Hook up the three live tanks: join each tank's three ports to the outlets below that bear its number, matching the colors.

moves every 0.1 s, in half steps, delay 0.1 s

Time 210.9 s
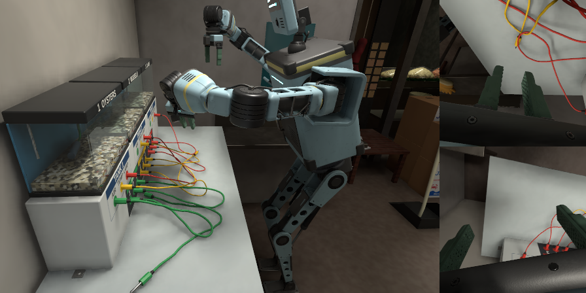C525 R492547586500600500548500412110e529521648 L470596498518587547407500536026e518552422

B500485500
B500490500
B501495500
hold
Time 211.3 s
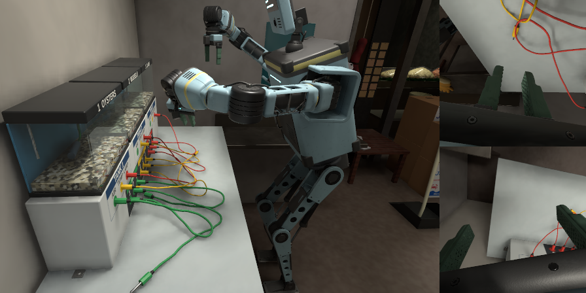C525 R492547592500600500548500412110e528521653 L469596504518587547407500536026e517552426

hold
hold
hold
hold
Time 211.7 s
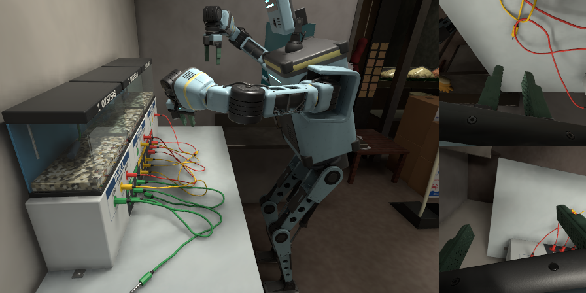C525 R491547591500600500548500412110e528521653 L469596504518587547407500536026e517552426

hold
hold
L500516500
L502534501
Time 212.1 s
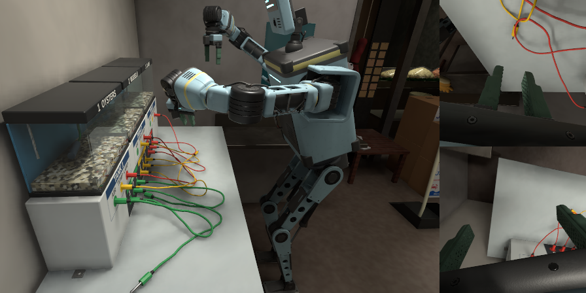C525 R491547591500600500548500412110e528521653 L469597504517587547407499536026e517553427

L503558502
L503568502
L502562501
L502542501e498514503
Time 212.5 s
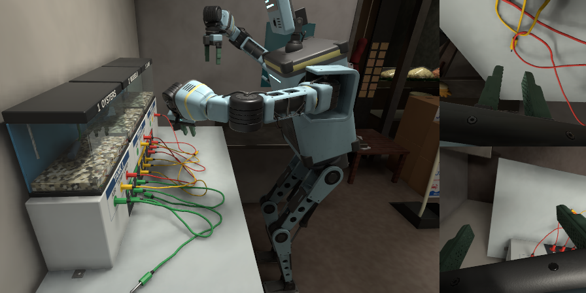C525 R491547591500600500548500412110e528521653 L470610505518586547407500536026e517560427

L502522501
hold
hold
hold
L502516508498500499497
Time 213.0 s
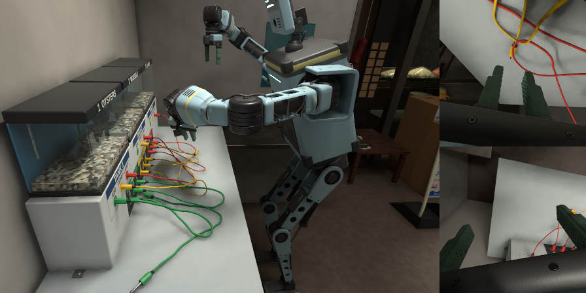C525 R491547591500600500548500412110e528521653 L470613505518587547407500536026e517560427

L504534516498502499491
L509552528
L511562534
L513566533e492530521
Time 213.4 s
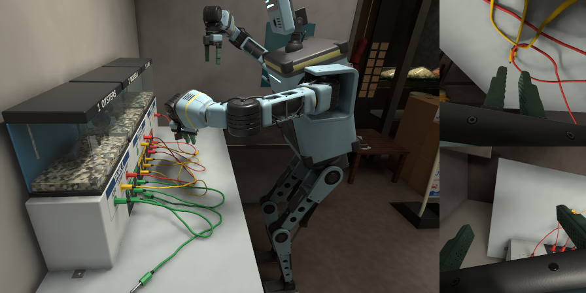C525 R491547591500600500548500412110e528521653 L471619508518587546407500536017e516564429

L513558530e493524519
L511546525e494522518
L509536521500502500497e496520514
L505522512e498512508
